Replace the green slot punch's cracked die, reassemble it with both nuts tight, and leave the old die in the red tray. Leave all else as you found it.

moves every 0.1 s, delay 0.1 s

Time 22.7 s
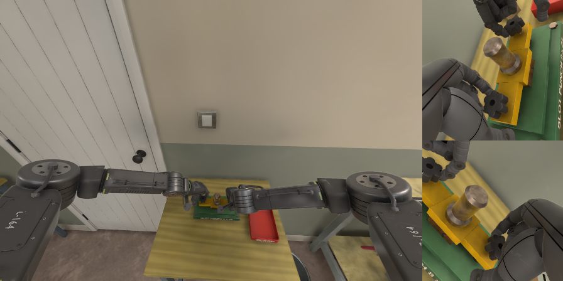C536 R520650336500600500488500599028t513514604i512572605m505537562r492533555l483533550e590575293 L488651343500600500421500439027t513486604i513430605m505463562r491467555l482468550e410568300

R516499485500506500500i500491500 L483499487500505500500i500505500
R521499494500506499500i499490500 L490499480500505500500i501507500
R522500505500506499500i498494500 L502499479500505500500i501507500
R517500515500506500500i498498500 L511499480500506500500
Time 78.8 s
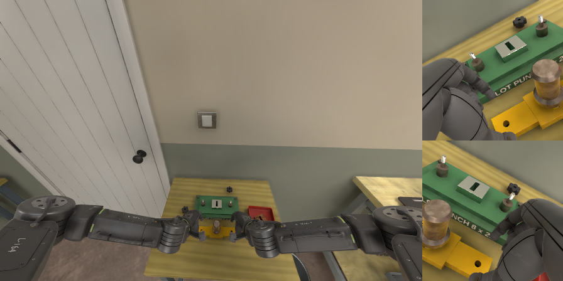C536 R522658317469595502505500600030t513510604i512568605m506537562r491534555l482533550e603586280 L490658318531595498494500400031t513490604i513432605m506463563r492466555l482467550e405589291

hold
hold
R499500499
hold
hold
R499499500
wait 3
R500506499t500502500i500499500 L500506499500499500500t500498500i500501500e503501502
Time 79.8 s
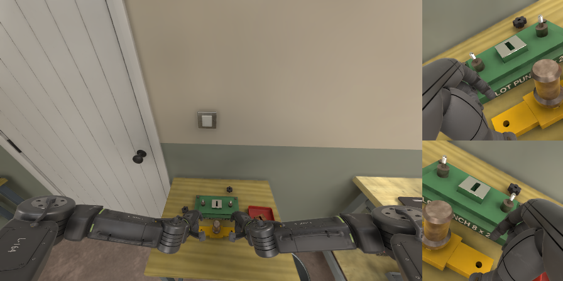C536 R522658317469595502505500600030t513510604i512568605m506537562r491534555l482533550e602586280 L490658318531595498494500400031t513490604i513432605m506463563r492466555l482467550e405589291

R500512498t500501500 L499512499t500499500
R500517498 L499517499
R500517498t500503500i500497500 L499518498t500497500i500502500
R500516499t500505500i500495500 L500516498t500495500i500505500
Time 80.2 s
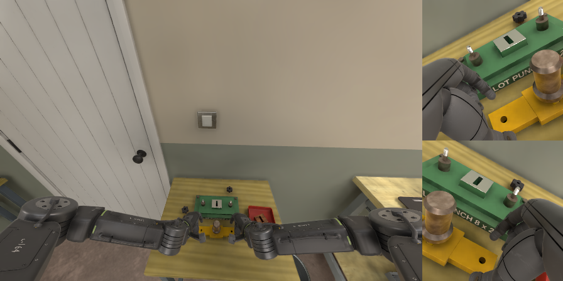C536 R522663317469595502505500600028t513511604i512567605m506537562r491534555l482533550e601589280 L490663318531595499495500400029t513489604i513433605m506463563r492466555l482467550e406591290

R500514499i500495500 L500514499i500505500
R500509499t500504500i500495500 Lt499496500i500505500
Rt500504500i500494500 L500504499t499496500i500506500
Ri500494500 L500501499i500506500
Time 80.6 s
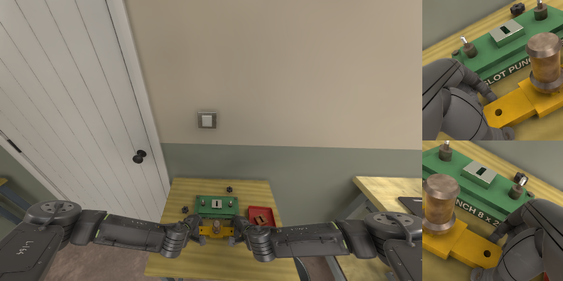C536 R522667317469595502505500600020t513516604i512561605m506537562r491534555l482533550e600591279 L490666318531595499495500400021t513484604i513439606m506463563r492466555l482467550e407593290

Rt500504500i501494500 Lt500496500i500506500
Rt500501500i501497499 Li500501499
Rt501509498i502489497m500500499r500500499l500500499 Li501506499
Rt501518496i502481494m500500497r500500497l500500498 Lt501488497i502515496m500500498r500500498l500500498
Rt502524493i503476492 Lt502479494i503523492m500500497
Rt501519495i503480494m500500497l501500498 Lt502477493i503524491r500500497l501500498
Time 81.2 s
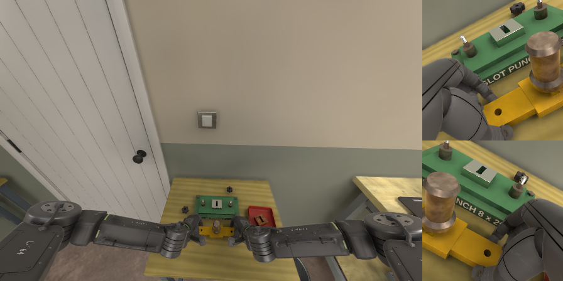C536 R522667317469595502505500600016t513518604i512558605m506537560r491534554l482533549e600591279 L490667318531595499495500400017t513482604i513442605m506463562r492466554l482467549e407593290

Rt501512497i502488497m500500497r500500498l501500498 Lt502480494i503521493m500500497l501499498
Rt501509498i502491498r500500498 Lt501487498i502513497m500500497r500500498
Rm500500497r500500498l500500498 Lt501490498i502511498r500500498l500500498
Rr500500498l500500498 Lm500500497r500500498l500500498
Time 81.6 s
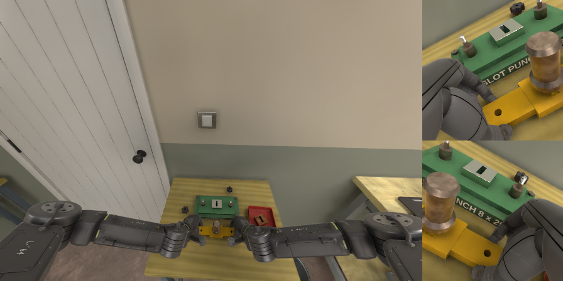C536 R522667317469595502505500600017t513518604i513558605m506537556r492534551l482533546e600591279 L490667318531595498495500400017t513482604i513442605m506463557r492466551l482466546e407593290

Rm500500498r500500498 Lr500500498
Lm500500497r500500498l500500498
Rm500501498r500501498l500501498
R500496499 L500497499m500500498r500499498l500499498
R500493499 L500494499
R500490500 L500490499
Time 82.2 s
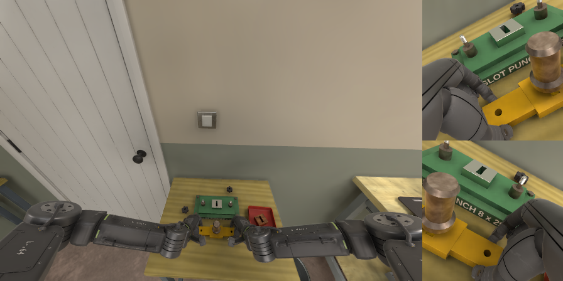C536 R522666317469595502505500600017t513518604i513558605m506538553r492535548l482534543e601591279 L490666318531595498495500400017t513482604i513442606m506463554r492465548l482466543e407593290

R499487499t501512498i501487497r500501499l500501499e502492503 L500487499t501488498i502513497m500499499r499499499
R499482499t501515497i502485496e503489504 L500482499t501486497i502516496
R500476499t501517496i502483495e505486504 L500475499t501483496i502518495e496486505
R500467499t502520495i503481494e507482503 L500467499t502481494i503520493r500499499e495481506
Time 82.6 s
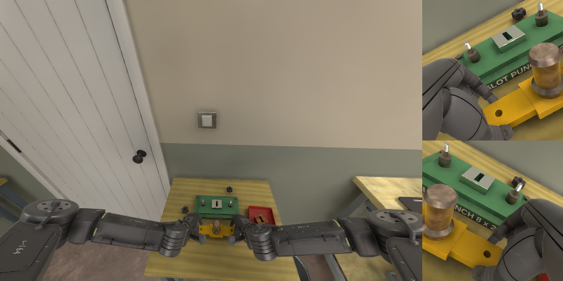C536 R522661317469595502505500600017t513518604i513558605m506538553r492536547l482535543e602588280 L490661318531595499495500400017t512482604i512443606m506462553r491465547l482465543e406590290

R501461500t503522493i503479492e508478503 L500461500t502478493i503521492e494478506
R500459506t503523493i504478492e507476505 L500459506t502476492i504523491e495476507
R501461515e504476507 L500462515e497476508
R501472529i503478492e499479509 L501472529e501479510
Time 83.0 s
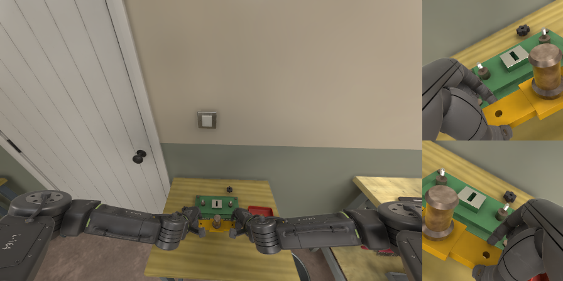C536 R522650319469595502505500600016t513519604i515557606m506538553r492536547l482535542e604581281 L490650320531595499495500400017t512482604i512443605m506462553r492464547l482465543e404583292

R502483540e494483512 L501483541t503476493e507482511
R502492548e489487514 L502491548e511487512
R503496549e487490514 L502496550e513489513
R502498544e487493513 L501498545e514493511
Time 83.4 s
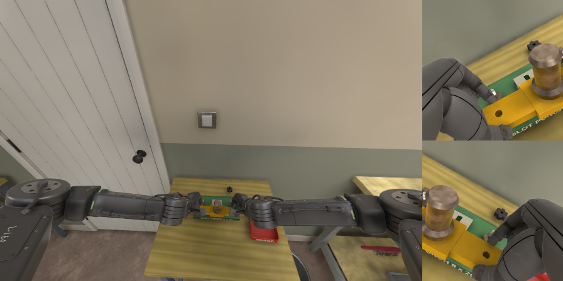C536 R523646332469595501505501600016t513519604i512557605m506538553r492536547l482535542e601576285 L491646334531595498495499400017t512482604i512443605m506462553r492464547l482465543e406578296

R502499537501501500500e487496511 L501500537e513495510
R501504524e489501508 L500505524
R501508512e492504505 L500509512
R501508503
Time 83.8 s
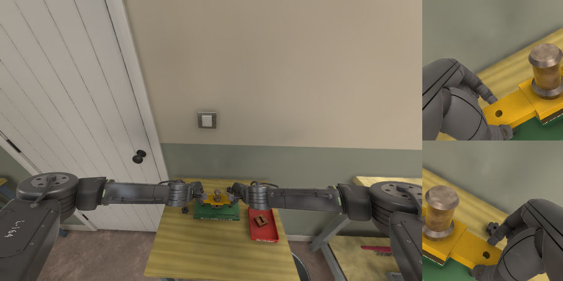C536 R523648342469595501505500600016t513519604i512557605m506538553r492536547l482535542e598576287 L491648344531595498495500400017t512482604i512443605m506462553r492464547l482465543e410578298

L499504500
hold
L500499498500501500500
hold
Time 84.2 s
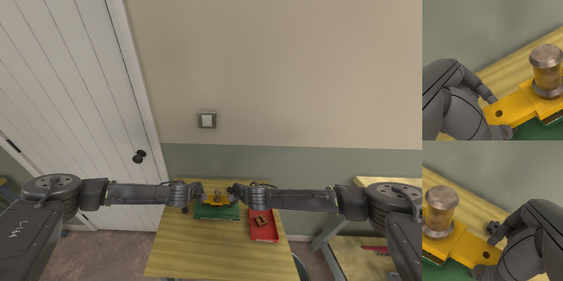C536 R523649342469595502506500600016t513519604i512557605m506538553r492536547l482535542e598577288 L491649344531595498495500400017t512482604i512443605m506462553r492464547l482465543e410579298

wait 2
L499498499501500500500
R500497499502501499500 L499499499502500499500
R499498499
R499499498 L498500498502500499500
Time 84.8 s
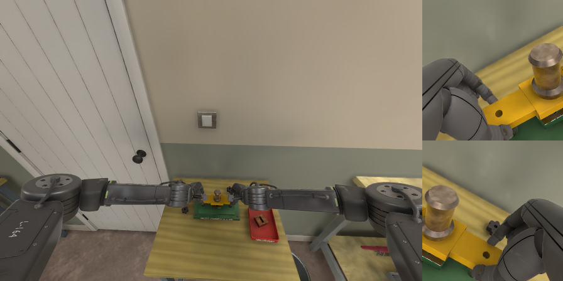C536 R523649343470595503506499600016t513519604i512557605m506538553r492536547l482535542e598577287 L491650344531595499494501400017t512482604i512443605m506462553r492464547l482465543e410579297

L499500498
R500499498501500500500
R501499498 L500500498
L501500498
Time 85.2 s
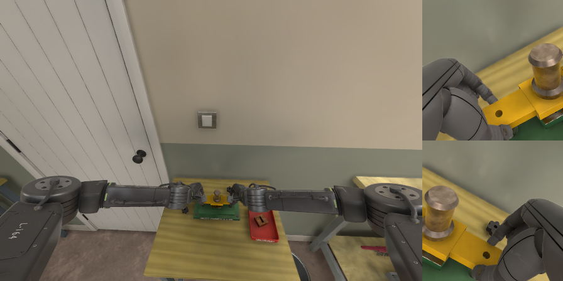C536 R523650342470595504506498600016t513519604i512557605m506538553r492536547l482535542e598578287 L491650344532595500494502400017t512482604i512443605m506462553r492464547l482465543e410580297

R501499499 L501500499
R500499500 L500499500
L499499500500500499500
R499499499499500499500 L498500499499500499500
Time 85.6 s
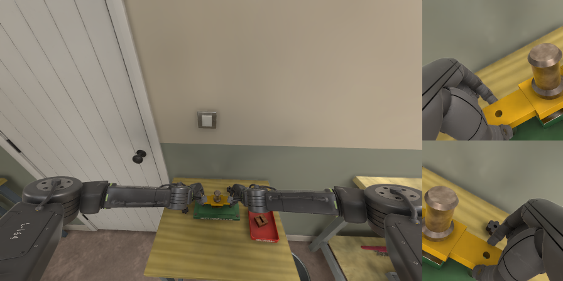C536 R523650343470595504506498600016t513518604i512557605m506538553r492536547l482535542e597578287 L491651344532595500494502400017t512482604i512443605m506462553r492464547l482465543e410580297

R499500499498500498500 L498501499498500498500
R499500500496500497500 L498503499496500497500
R499500500496500496500 L498504500496500497500
R499500500 L498504500497500497500
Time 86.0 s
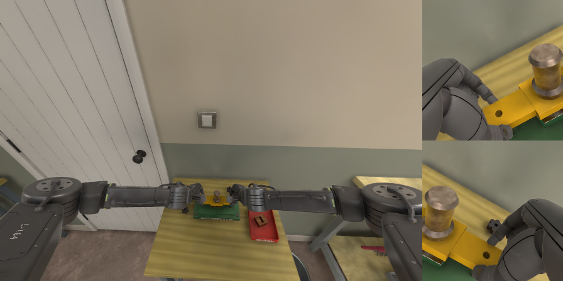C536 R523651343472596501506500600016t513518604i512557605m506538553r492536547l482535542e596577289 L491652344534594497494499400017t512482604i512443605m506462553r492464547l482465543e410581297

R500502500498500498500 L499504499498500498500
R500503500 L499504499
R500504499500500500500 L500503499500500500500
R501505498502500502500 L500502499502500502500
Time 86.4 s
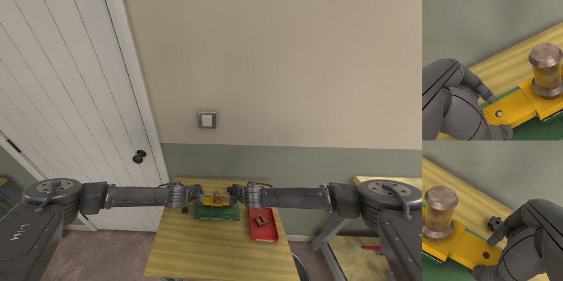C536 R523652343474597499506503600016t513518604i512557605m506538553r492536547l482535542e595577290 L491654345536593495494497400017t512482604i512443605m506462553r492464547l482465543e410582297

R501505497503500503500 L500501498504500503500
R502505497504500503500 L501501497505500503500
R501504497504500503500 L501500497504500503500
hold
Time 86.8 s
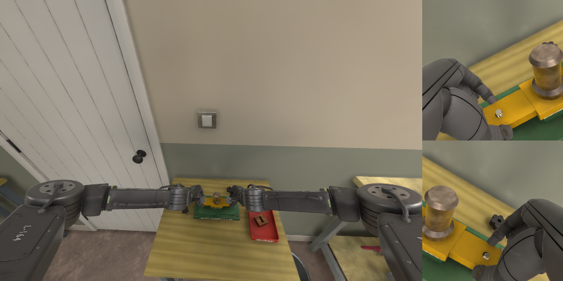C536 R523654343472596502506500600016t513518604i512557605m506538553r492536547l482535542e596580288 L491655344534594499494500400017t512482604i512443605m506462553r492464547l482465543e410583296

hold
hold
hold
Rt503519495i503483495 L500499499t501480494i503518494
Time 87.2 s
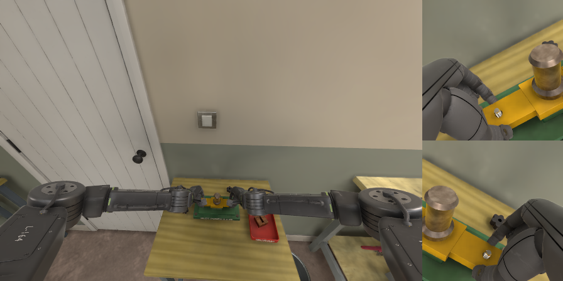C536 R523655342470595503506498600016t513518604i512557605m506538553r492536547l482535542e596581287 L491655344532595500494502400017t512482604i512443605m506462553r492464547l482465543e411583296

R500501499t501508499i501493499 L500501499t500492499i501507499
Rt500499500i500501500 Lt500501500i500499500
Rt500499500i500501500 Li500499500
Rt500498500i500502500 Lt500502500i500499500
R500499499t500498500i500502500 L500499499t500502500i500499500
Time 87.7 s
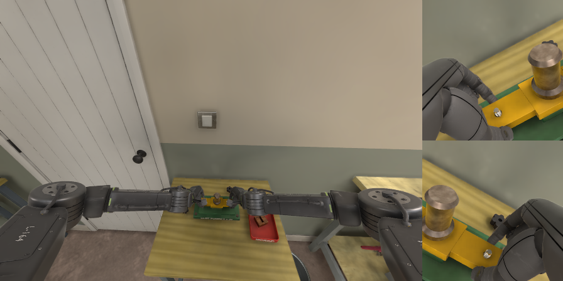C536 R523655343470595504506498600020t513516605i512559606m506538553r492536547l482535542e596581288 L491656345532595500494502400020t512484604i512441606m506462553r492464547l482465543e411584297

R500493499t500495500i500505500m500500501r500500501l500500501 L500492499500500501500t500505500i500495500m500500501r500500501l500500501
R500485499501499499500t500498500i500503500m500499503l500499502e501488503 L498483498501501503500t501502500i501496500m500501503r500502502e498486504
R500478501501494496500t500497500i500505500m500500505r500499505l500498504 L491477496501503508500t501503500i501494500m500501506r500501503l500501503
R500477504501488493500t500499500m500500505r500500504l500499503 L482477494501505513500t501501500m500501506r500503503l501502503
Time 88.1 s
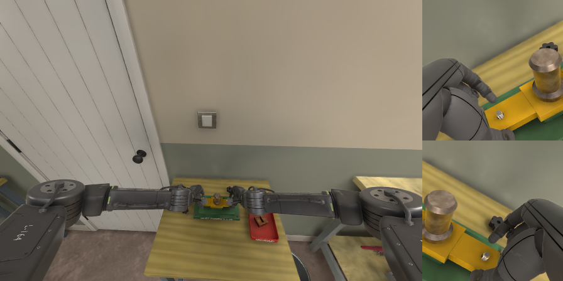C536 R523652343471596504504497600024t513513605i512563606m506537556r492535549l482534544e597578288 L491652344530596500493502400025t512487605i513436606m506463555r492465549l482466544e410581297

R500482514501484490500m500500505r500499503l501498503 L467484491501507518500i500498500m499501506r500501505l500501504
R500490525501481489500m499499504r500500502l501500504 L456494489501508520500
R500496534502481488500 L454507489501508519500m500500503r500500503l500500503e483484493
R500499538502480488500m500500502r500500502 L459517490500506517500r500500502
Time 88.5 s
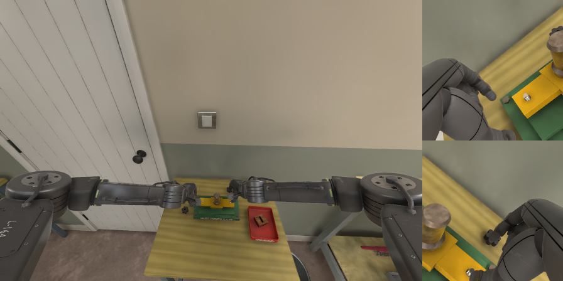C536 R524648349482598500485497599026t513512605i512566606m505536561r492535553l482533549e593571293 L478649342510599500485502401026t513488605i513434606m505464561r492466553l482467548e405574296

R501501540502480488500t500501500m500500501l500500501 L472523492500504511500r500500502
R502502539502481488500r500500502 L485523495l500500501
R501509535502484490500e467495515 L495517497t500499500
R501516527502487492500r500499501e473511510 L499509499500500501500
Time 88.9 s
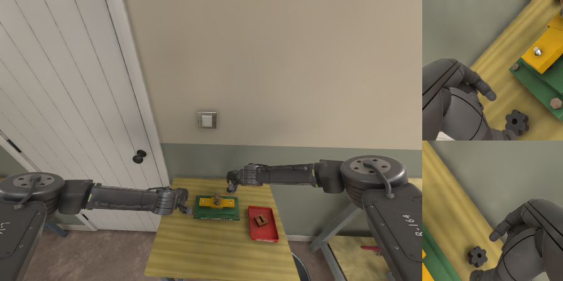C536 R525650362495600499464499593026t513513605i512566606m505536562r492535555l482533550e583565299 L471657340501600500481500402027t513488605i513434606m506463562r492466555l482467550e404575295

R501522517e482523504
R501522507e488522501
R501516501e493516500
hold
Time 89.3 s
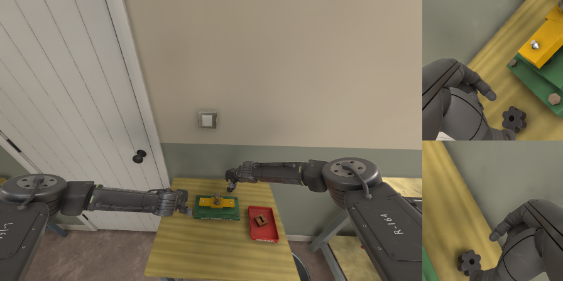C536 R525656366499600499457500590026t513513605i512566606m505536562r492534555l482533550e579571300 L471657340500600500481500402026t513487605i513434606m506463562r492466555l482467550e404575295

hold
hold
L500499499
hold
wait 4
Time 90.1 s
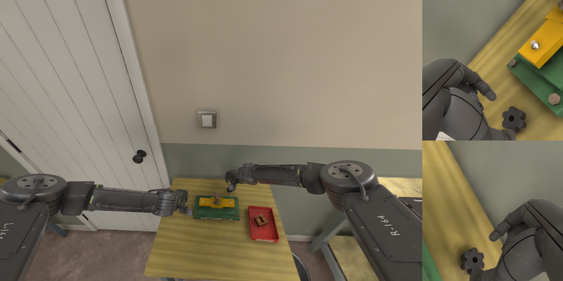C536 R525657366499600500458500591026t513513605i512566606m505536562r492534555l482533550e579572300 L471657340500600500481500402026t513487605i513434606m506463562r492466555l482467550e404575295

R500505498t500503500i500496500 L500505499t500498500i500503500
R501510498t500508499i501492499m500500499r500500499l500500499 L500510498t500493499i500508499m500500499r500500499l501500499
R501515498t500503500i500497500m500500501r500500501l501500500 L501515498t500498500i500503500m499500500r500499500l501500500
R501517499t500502500i500497500m500500501l500500501 L501517498t500493499i500507499m500500499r500500499l501500499
R500516498t500503500i500496500m500500501l500500501 L501516499t500497500i500503500m500500501r500500501l500500501
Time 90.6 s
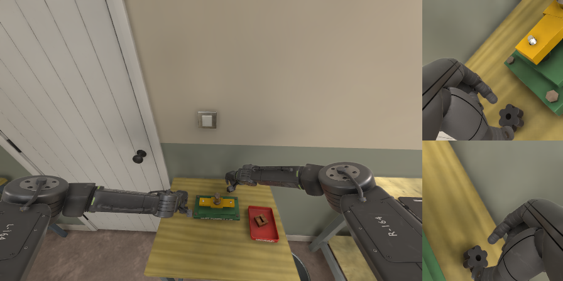C536 R525661366499600500458500591018t513518604i513561605m505536562r492534555l482533550e577575299 L471661340500600500481500402020t513483604i513439605m505464562r492466555l482467549e405578295

R500514499t500504500 L500514499i500505500
R500509498t500504500i500495500 L500509499t500497500i500504500
Rt500504500i500495500 Li500504500
Rt500501500i500499500 Lt500499500i500502500
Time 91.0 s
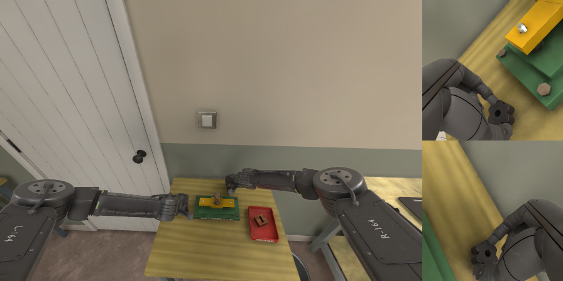C536 R525665366500600500458500591014t513520605i513557605m505536563r492534556l482533550e576578299 L471665340500600500481500402014t513480604i513443605m505464563r492466556l482467550e406580295

Rt501506498i501494498m500500499r500500498l500500499 Lt500494499i501506498m500500499r500500499l500500499
Rt501511497i502489497m500500497l501500498 Lt501489498i502511497m500500497r500500497l500500498
Rt501513496i502487496r500500497 Lt501487497i502512496l501500498
Rm500500497l501500498 Lt501487497i501512497m500500497l501500498
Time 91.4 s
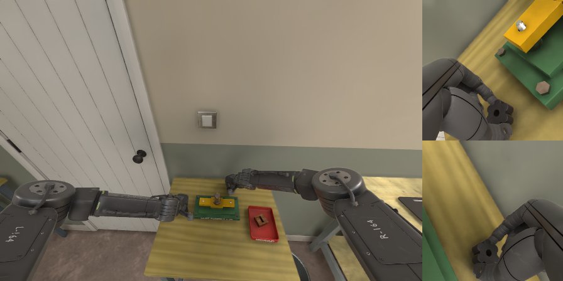C536 R525665366500600500458500591012t513522604i513556605m505536561r492534554l482533549e576578299 L471665340500600500481500402013t513479604i513445605m506463561r492466554l482467549e406580295

Rt501513497m500500497r500500498l500500498 Lt501487497m500500497r500500498l501500498
Rr500500498l500500498 Lr500500498
Rm500500497r500500498l500500498 Lm500500497r500500498l500500498
R500495499500499500500 L500496499500499500500e502495503
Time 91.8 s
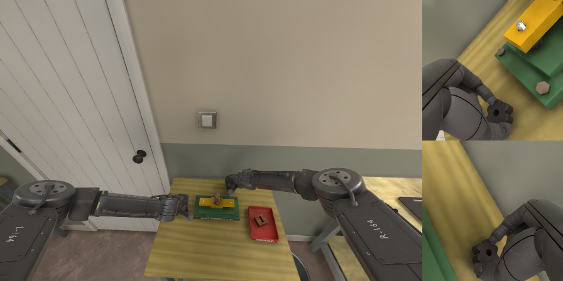C536 R525665366500600500458500591011t513522604i514556605m505536558r492534552l482533547e576578299 L471665340500600500481500402012t513479604i513445605m506463558r492466552l483467547e406581295

R500488499500497500500m500500497r500500498l500500498 L500488499500498500500i502513496m500500497r500500498l500500498
R500475499501493500500 L500476499500496500500
R501461498501489500500 L500461499500493500500
R501452495500484500500m500501498r500501498l500501498e517470500 L505452500500491500500m500499498r500499498l500499498
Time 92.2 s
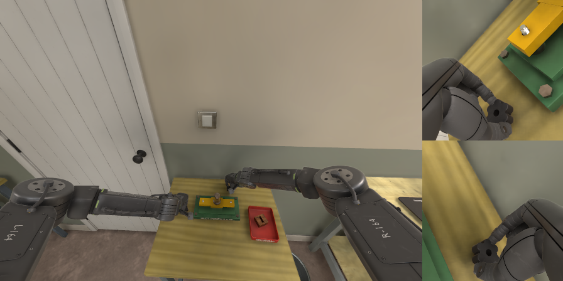C536 R525661366500600500454500589011t513522604i514556605m505536554r492533550l482533545e578573299 L471661339500600500484500401012t513479604i513445605m506463555r492467550l482467545e405577295

R500450490500481500500e520469497 L513448502500488500500
R499458480500479500500 L527457505500486501500
R497472468500478500500 L542473508500484501500e542495526
R497485457500477500500r499501499l500501500 L550488510500484500500r499499499l500499499e555499529
